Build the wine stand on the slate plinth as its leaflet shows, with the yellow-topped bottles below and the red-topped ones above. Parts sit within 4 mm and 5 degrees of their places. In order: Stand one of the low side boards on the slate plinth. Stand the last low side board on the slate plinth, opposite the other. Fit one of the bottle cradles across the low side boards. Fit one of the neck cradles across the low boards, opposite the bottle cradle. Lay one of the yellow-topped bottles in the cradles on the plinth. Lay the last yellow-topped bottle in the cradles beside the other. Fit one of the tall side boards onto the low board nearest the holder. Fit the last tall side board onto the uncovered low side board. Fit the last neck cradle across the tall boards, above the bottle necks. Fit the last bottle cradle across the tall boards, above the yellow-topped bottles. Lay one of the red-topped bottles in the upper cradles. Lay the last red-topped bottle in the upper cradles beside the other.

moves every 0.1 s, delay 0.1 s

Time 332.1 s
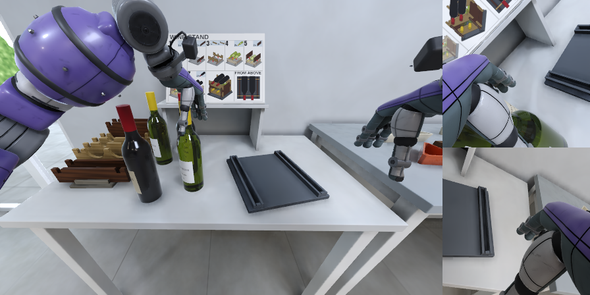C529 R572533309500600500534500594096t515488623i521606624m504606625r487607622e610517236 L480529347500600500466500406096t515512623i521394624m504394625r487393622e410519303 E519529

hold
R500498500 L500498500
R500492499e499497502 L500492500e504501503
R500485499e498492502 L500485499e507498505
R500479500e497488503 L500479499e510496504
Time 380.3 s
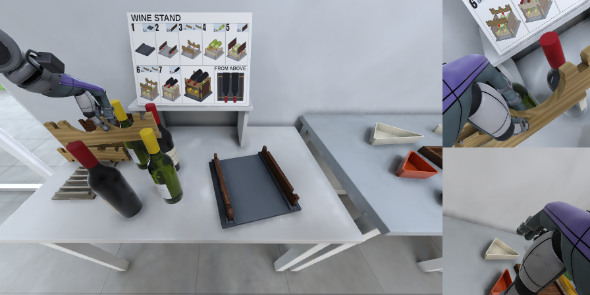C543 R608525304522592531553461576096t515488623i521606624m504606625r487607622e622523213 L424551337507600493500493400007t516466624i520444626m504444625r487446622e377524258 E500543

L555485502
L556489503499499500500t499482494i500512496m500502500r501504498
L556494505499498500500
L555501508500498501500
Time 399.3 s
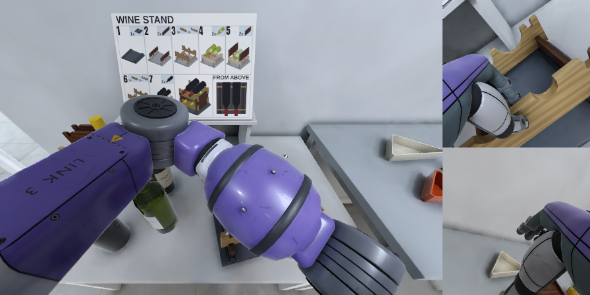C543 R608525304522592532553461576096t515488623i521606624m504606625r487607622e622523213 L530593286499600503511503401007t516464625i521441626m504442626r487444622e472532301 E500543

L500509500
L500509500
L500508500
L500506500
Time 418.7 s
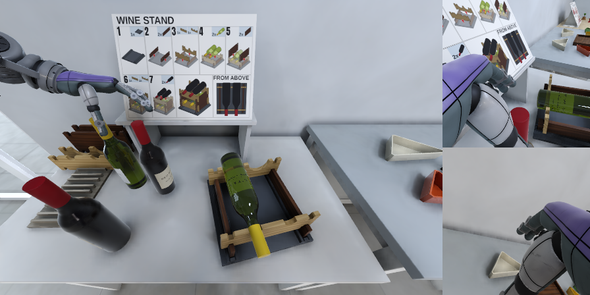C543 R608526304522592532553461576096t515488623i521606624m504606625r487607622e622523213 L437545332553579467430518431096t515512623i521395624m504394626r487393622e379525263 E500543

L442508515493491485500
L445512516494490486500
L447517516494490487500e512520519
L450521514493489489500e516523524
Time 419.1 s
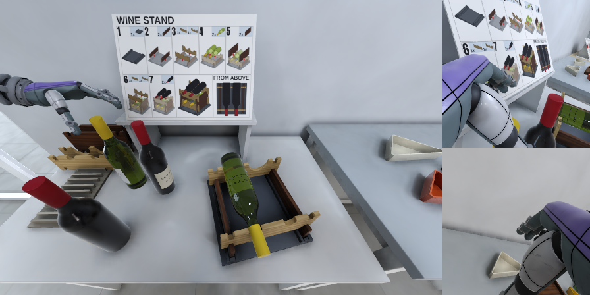C543 R608526304522592532553461576096t515488623i521606624m504606625r487607622e622523213 L414548339572562470445525420096t515512623i521395624m504394626r487393622e380530264 E500543

L457525510492488491500e516520523
L461527507491487492500e518513522
L467530502490485495500e509514509
L473532498490484497500e496516490
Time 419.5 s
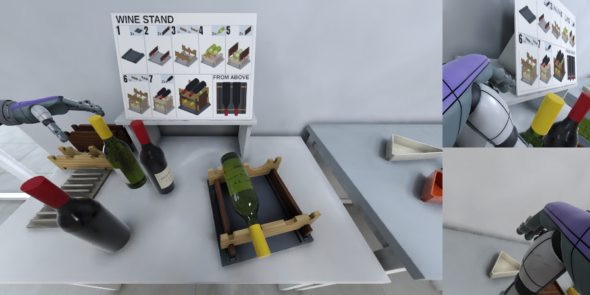C543 R608525304522592532553461576096t515488623i521606624m504606625r487607622e622523213 L396557343585548478464522410096t515512623i521395624m504394626r487393622e387537273 E500543

L478533494490483500500e483519468
L483534492490483501500e480520457
L489533490491482503500e477516450
L496532490492483504500e480507451
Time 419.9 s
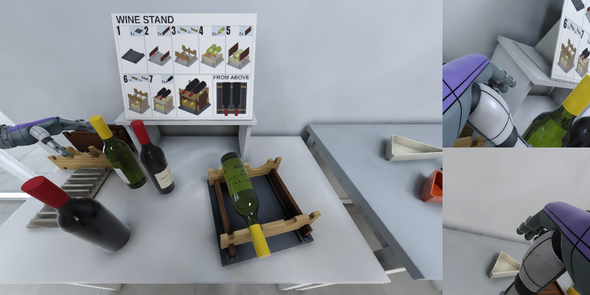C543 R608525304522592532553461576096t515488623i521606624m504606625r487607622e622523213 L388570341589546492487508401096t515512623i521395624m504394626r487393622e382545263 E500543

L505528492493487504500e486503460
L511523495495492503500e493503474
L510514498
hold
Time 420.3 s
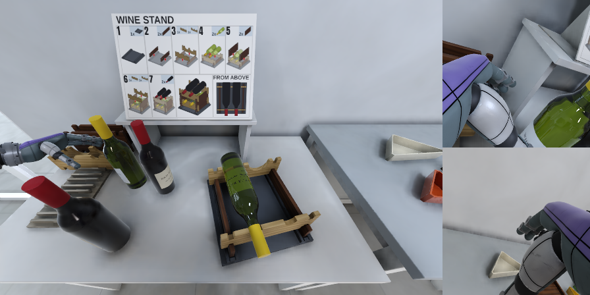C543 R608525304522592532553461576096t515488623i521606624m504606625r487607622e622523213 L390581339587550502503500400096t515512623i521395624m504394626r487393622e376547247 E500543

L501501500
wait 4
L500501500
hold
hold
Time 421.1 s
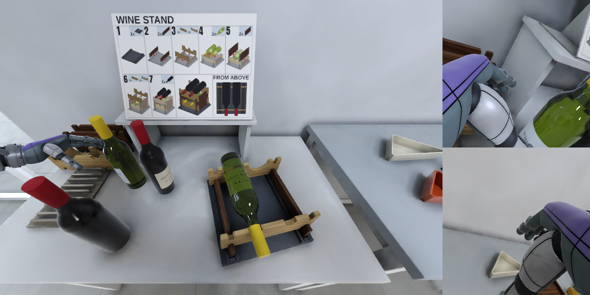C543 R608525304522592532553461576096t515488623i521606624m504606625r487607622e622523213 L391582339587550502503500400096t515512623i521395624m504394626r487393622e376548246 E500543

hold
L510505500t500496501i500504501m500504500r500504500
L520511499i500505501m500505500r500505500e500507491
L527515499t500495501i500506501r500505500
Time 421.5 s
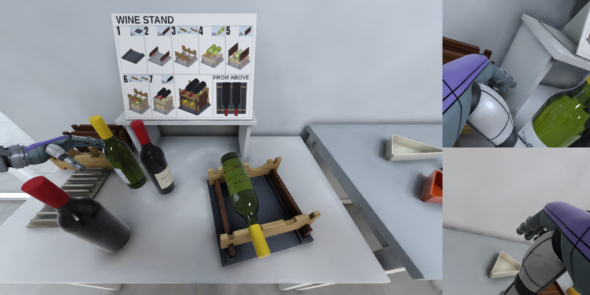C543 R608525304522592532553461576096t515488623i521606624m504606625r487607622e622523213 L393584339587550502502500400096t515510624i521397625m504396626r487396622e376548246 E500543

L529516500501499500500t500493501i500505500m500504500r500505500
L530516501t500494500i500504500m500505500r500505500e502510493
L531517501t500495500i500504500r500505500
L527515501t500496500i500504500m500505500r500505500
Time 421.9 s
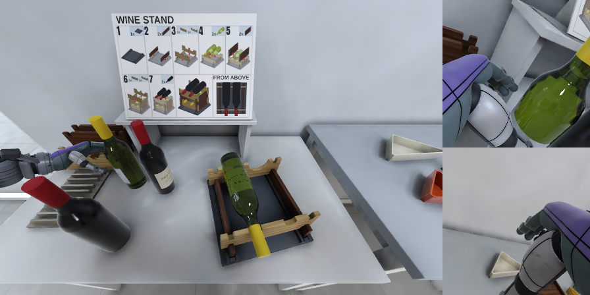C543 R608525304522592532553461576096t515488623i521606624m504606625r487607622e622523213 L405590339587550503503500400084t515502625i521404626m504402625r488403622e376552242 E500543

L522513501t500495500i500504500m500505500r500505500
L513508501i500504500m500505500r500505500
L506504501t500496500i500504500m500505500r500505500
Lt500496500i500504500m500505500r500505500
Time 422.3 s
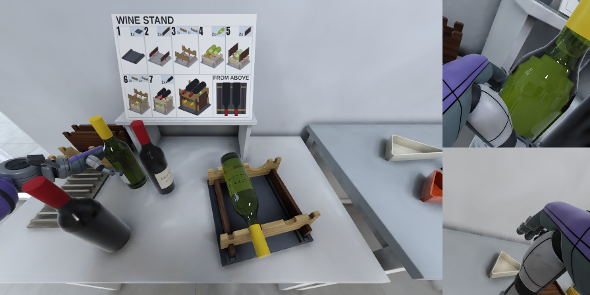C543 R608525304522592532553461576096t515488623i521606624m504606625r487607622e622523213 L413595339587550503503500400073t515497625i521409626m504408625r488409622e377555242 E500543

L501500500t500501500i500504500m500505500r500505500
L501500500i500504500m500500499r500505500
Lt500486500i500506500m500503499r500502500
L501501499t501470497i499514499m500508499r500504500
Lt502459493i499521498m500512499r500506500
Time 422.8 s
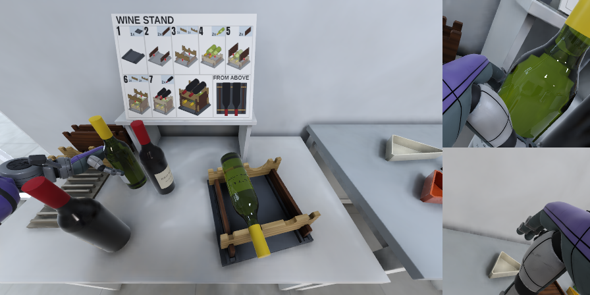C543 R608525304522592532553461576096t515488623i521606624m504606625r487607622e622523213 L414595339587550503503500400068t515495625i521413625m504411625r487413622e377555242 E500543

Li499522498
Lt502460492i500524497m500514498r501507500
L500498500
L500488500
L501475500499501500500
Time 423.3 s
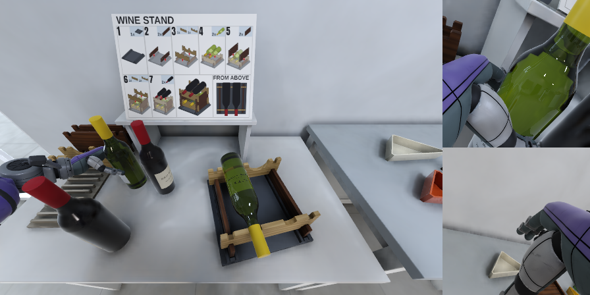C543 R608525304522592532553461576096t515488623i521606624m504606625r487607622e622523213 L414595339586550503504501400066t516493625i521413625m504411625r488413622e377555241 E500543

L501454499501503503500
L503441497502507506500
L505435494502510511500t508460492
L508440493502513513500
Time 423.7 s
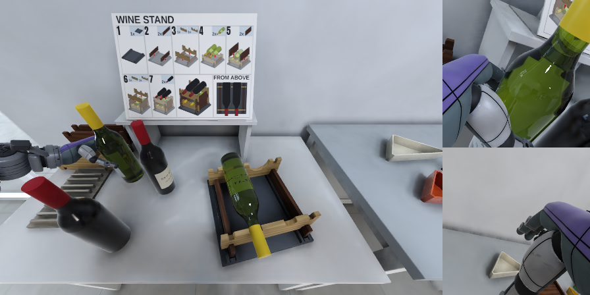C543 R608525304522592532553461576096t515488623i521606624m504606625r487607622e623523213 L414581338584554500499501400066t511494624i521414625m503411625r487413622e375547240 E500543

L509446495503514514500
L511454497502514514500
L513454500502514515500
L514456503502513515500
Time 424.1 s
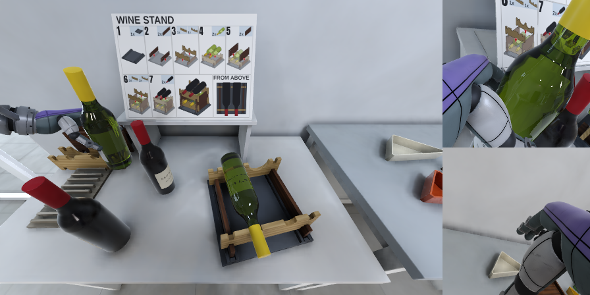C543 R608525304522592531553461576096t515488623i521606624m504606625r487607622e623523213 L418560335571570486479502402066t514494624i521414625m503412625r487413622e374541245 E500543

L518455507503514515500
L521456510503514514500
L527457513503515514500
L530459514503514515500
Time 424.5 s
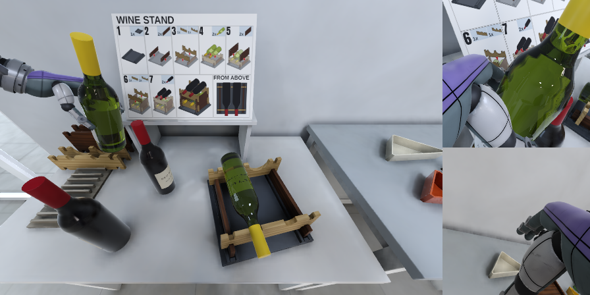C543 R608525304522592531553461576096t515488623i521606624m504606625r487607622e623523213 L424545337551583477461498408066t515494624i521414625m504412625r488414622e380540262 E500543

L534464514503514515500
L537468512504514514500e531471540
L542475509505515514500e531473534
L544482505505514514500e530478528
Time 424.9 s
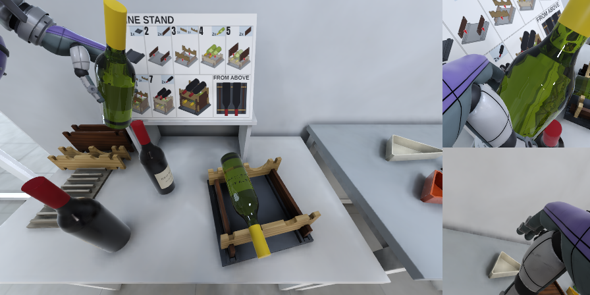C543 R608525304522592531553461576096t515488623i521606624m504606625r487607622e623523213 L435533342530591472446492416066t516494624i521414625m504412625r488414622e393530281 E500543

L549489500505515514500e530484524
L551496496505514514500
L552501491506514513500
L554506487507515513500e522488513
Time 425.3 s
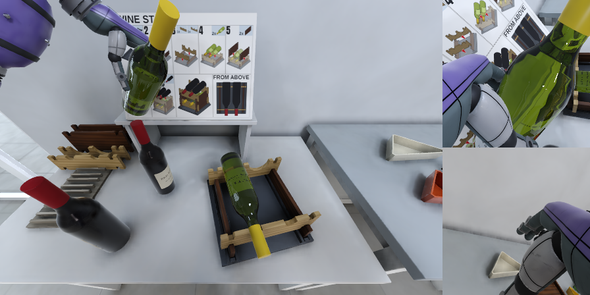C543 R608525304522592531553461576096t515488623i521606624m504606625r487607622e622523213 L455528343502597475430484430066t517494624i521413625m504412625r488414622e405524291 E500543

L553512483507514512500e519493510
L555516479507514511500e523496512
L553520477507514510500t500460492i499524497r500506499e524502512
L550522476507513510500e526503512
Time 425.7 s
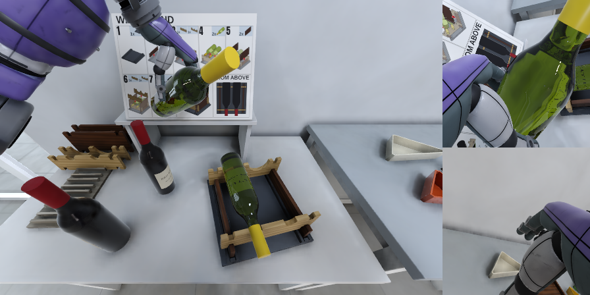C543 R608525304522592531553461576096t515488623i521606624m504606625r487607622e622523213 L473533338483597485422477442066t518493625i521413625m504412625r488414622e414522296 E500543

L549524475507513509500e527504511
L548526475507513509500
L548528477508513509500t498460492m501514498r500507500
L548530480508513509500
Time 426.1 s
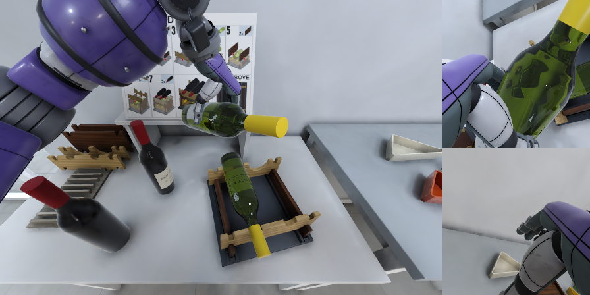C543 R608525304522592532553461576096t515488623i521606624m504606625r487607622e622523213 L496545327466594502415470457066t518493625i521413625m504412625r487414622e426523301 E500543

L548530483508513510500e541497508
L547529486509514511500e542489505
L547531490509514512500e548493503
L545531493509514511500e549502500
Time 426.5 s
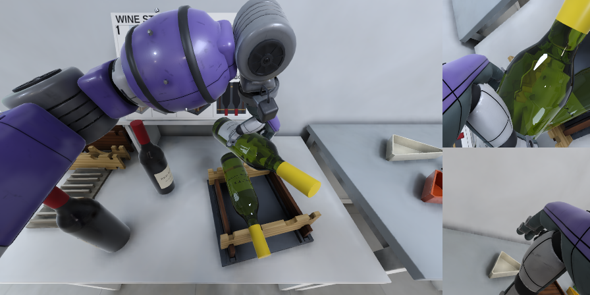C543 R608525304522592531553462576096t515488623i521606624m504606625r487607622e622523213 L515559320455587521413462469066t518493625i521413625m504412625r487414622e443523304 E500543

L542537496509514510500t497460492e547509498
L537537498509513508500e539511496
L526534498506509506500
L514525499504505503500e517517496
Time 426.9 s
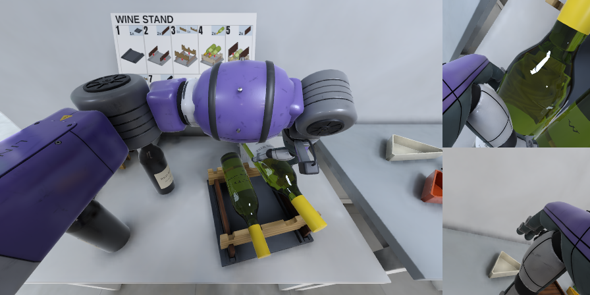C543 R608525304522592531553462576096t515488623i521606624m504606625r487607622e622523213 L532574319448576540415452481066t517493625i521413625m504412625r487414622e462526303 E500543

L505513500
hold
L500497499t496461492r501507499
hold
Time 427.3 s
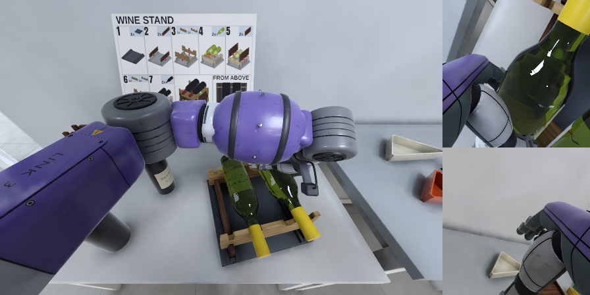C543 R608525304522592532553461576096t515488623i521606624m504606625r487607622e622523213 L535582319448573545415450483066t517493625i521413625m504411625r487414622e467531302 E500543

hold
hold
hold
L500496499
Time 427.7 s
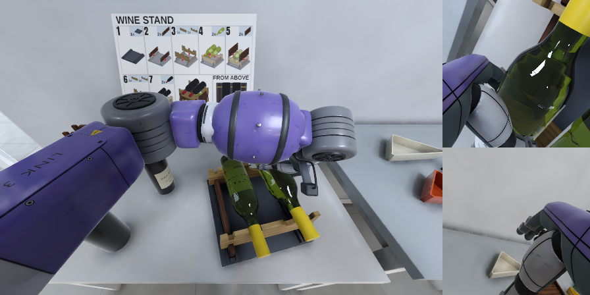C543 R608526304522592531553461576096t515488623i521606624m504606625r487607622e622523213 L535582319448573545415450483066t516493624i521413625m504411625r488413622e466531302 E500543

hold
hold
hold
L502503500499501500500
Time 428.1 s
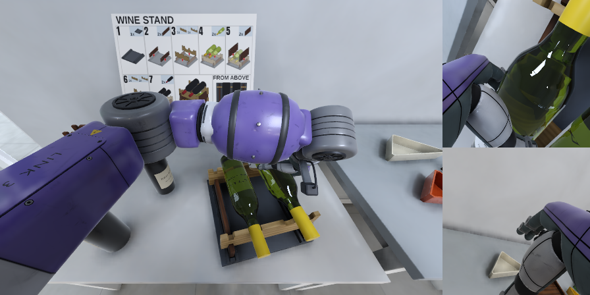C543 R608526304522592531553461576096t515488623i521606624m504606625r487607622e622523213 L535582319448573545415450483066t516493624i521413625m504411625r488413622e466531302 E500543

L502510500
L502514499
L501512499
L501511499
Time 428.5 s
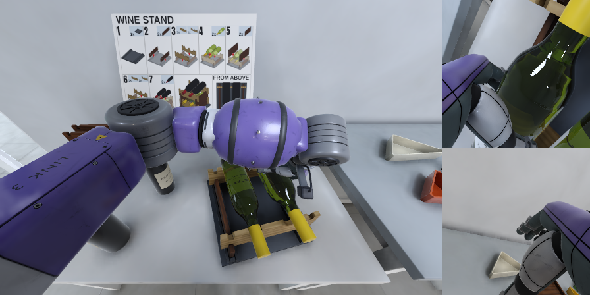C543 R608526304522592531553461576096t515488623i521606624m504606625r487607622e622523213 L536587319449573545415450484066t515493624i521413625m504411625r488413621e467533302 E500543

L500511499500500500500
L501511499
L501510498e500514498
L501507499
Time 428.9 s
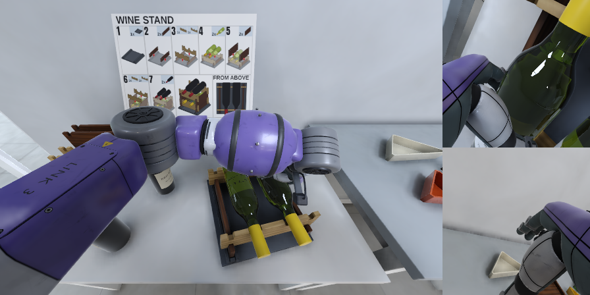C543 R608526304522592531553461576096t515488623i521606624m504606625r487607622e622523213 L536592319448573544415450484066t516493624i521413625m505411625r488413621e467537301 E500543

L500505499
L500502500e499507499
L500502498e500507499
L501501498e500502500
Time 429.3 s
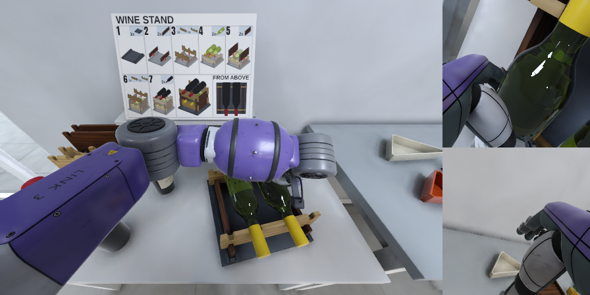C543 R608525304522592531553461576096t515488623i521606624m504606625r487607622e622523213 L536595319448573544415450484066t515493624i521413625m505411625r488413621e467541301 E500543

L501500499
hold
hold
L500502500t498470496i500519499m500511499r500506500
L501501500t499490500i500506500m500504500r500502500
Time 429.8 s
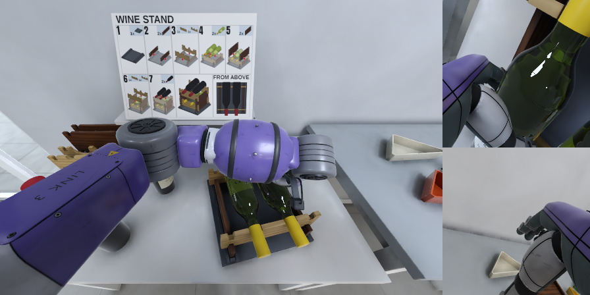C543 R608525304522592532553461576096t515488623i521606624m504606625r487607622e622523213 L536595319449573545415450484066t515493624i521413625m504412625r488414621e467542301 E500543

Lt501500500i500499500m500499500r500499500
L501500500t501500500i500498500m500498500r500498500
L501499500t499500500i500497500m500497500r500497500
L502497500t499500500i500497500m500497500r500497500
L505491501t499504500i500495500m500494500r500494500
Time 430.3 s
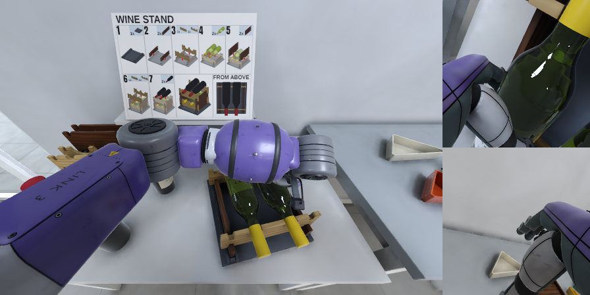C543 R608525304522592532553461576096t515488623i521606624m504606625r487607622e622523213 L536596319449573545415450484071t516497624i521411625m504410625r487412621e467542301 E500543

L509484502t499510499i500490500m500490500r500490500
L513477503i500492500
L514473503t500495500i500505500m500504500r500504500
L508469505500497499500t500485501i500512500m500512500r500512500
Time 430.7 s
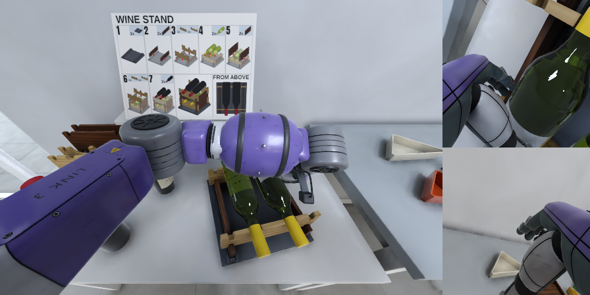C543 R608525304522592531553461576096t515488623i521606624m504606625r487607622e622523213 L539590320449573544415450484090t515506624i521401625m504400625r487402622e470539300 E500543

L498468507500494498500t500485501i500511500m500512500r500512500e499480502
L482465510501490496500t500488500i500511500m500512500r500512500e482471507
L467465512501486494500t500489500i500512500m500512500r500512500e468465509
L456467513501483493500t500490500i500512500m500512500r500512500e458467508
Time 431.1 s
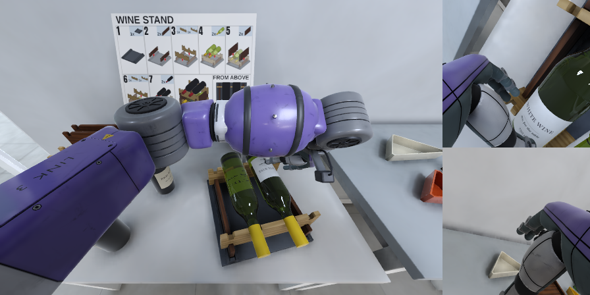C543 R608525304522592532553461576096t515488623i521606624m504606625r487607622e622523213 L539576323448575541415453478060t515490625i521416626m504414625r487416622e470530301 E500543

L453469512501482493500t500491500i500512500m500512500r500511500e455478505
L450472512501482493500t500491500i500505500m500505500r500505500e452485502
L449475512501482494500t500497500i500505500m500505500r500504500
L447476512501482494500t500496500m500504500
